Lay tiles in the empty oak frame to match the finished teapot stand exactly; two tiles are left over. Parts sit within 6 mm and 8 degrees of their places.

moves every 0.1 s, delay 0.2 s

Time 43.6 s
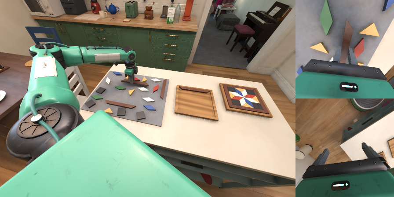C549 R653571239499600500421499562110e627510149 L474637407500600500525500597022e398561355 E538549

L536487476e517496511
L540493472e521499512
L543496469e525499515
L544498469
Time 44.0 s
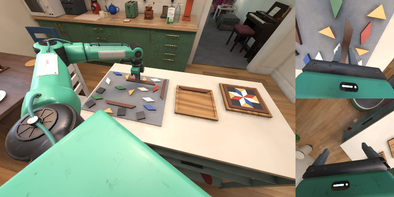C549 R653571239499600500421499562110e627510149 L487629398500600500525500597022e402559357 E538549

L545498469
L544499469
L544499469500499499500e537500514
L544499469e540498513
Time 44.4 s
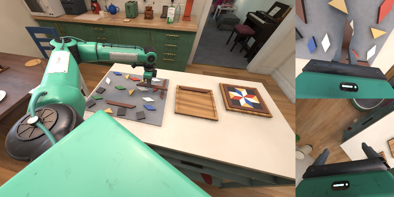C549 R653571239499600500421499562110e627510149 L506629385500600500525500597022e414559363 E538549

L544498469
L544498469
L544499469
L544499469e548500506
